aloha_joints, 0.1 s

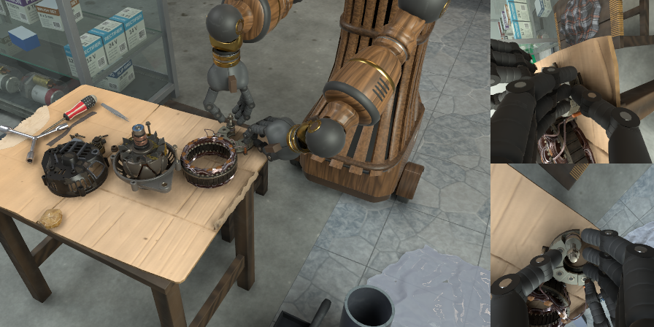R joints 8 -6 94 -6 -102 -134, 494 -196 556, 0 0 -100, -69 72 0, 22, tips 0 -21 145, 23 19 146, 0 19 147, -23 19 147. L joints 36 -14 26 45 -81 -117, 513 -112 526, -30 -79 -54, 20 50 -84, 0, tips 0 7 144, 23 -4 146, 0 -7 147, -23 -8 147. Torso joints 583. Camera 1271 288 1242, -64 -37 -68, -48 88 -2
[0.633, -0.245, 0.446, 0.787, -1.410, -2.037, 0.00, 0.000, 0.007, 0.144, 0.023, -0.004, 0.146, 0.000, -0.007, 0.147, -0.023, -0.008, 0.147, 0.147, -0.109, 1.638, -0.109, -1.785, -2.344, 0.18, 0.000, -0.021, 0.145, 0.023, 0.019, 0.146, 0.000, 0.019, 0.147, -0.023, 0.019, 0.147, 0.583]

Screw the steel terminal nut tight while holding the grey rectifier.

[0.636, -0.245, 0.440, 0.786, -1.407, -2.038, 0.00, 0.000, 0.006, 0.144, 0.023, -0.004, 0.146, 0.000, -0.004, 0.146, -0.023, -0.004, 0.146, 0.147, -0.110, 1.638, -0.110, -1.785, -2.344, 0.15, 0.000, -0.019, 0.145, 0.023, 0.017, 0.146, 0.000, 0.016, 0.147, -0.023, 0.016, 0.147, 0.582]
